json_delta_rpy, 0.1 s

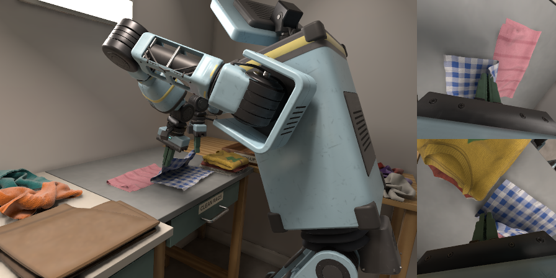R 498 -142 910, 0 -4 -100, -81 59 -2, 3. L 458 92 907, 28 0 -96, 96 9 28, 2. Base. Camera -200 792 1192, 55 -81 -19, -82 -57 7

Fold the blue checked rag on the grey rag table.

{"right": {"position": {"x": -7.2, "y": -0.4, "z": -5.6}, "rotation": {"roll": -0.7, "pitch": 0.0, "yaw": -0.5}, "grip": 0.03}, "left": {"position": {"x": -7.3, "y": 0.0, "z": -4.7}, "rotation": {"roll": -0.3, "pitch": -2.3, "yaw": 0.5}, "grip": 0.03}}
